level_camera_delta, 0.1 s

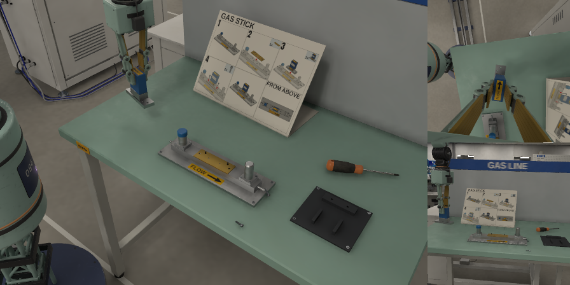R -242 651 1130, -1 100 0, 80 1 60, 29. Camera 1692, 0 63 77, 100 0 0

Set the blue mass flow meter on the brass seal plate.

R523474475500537499491
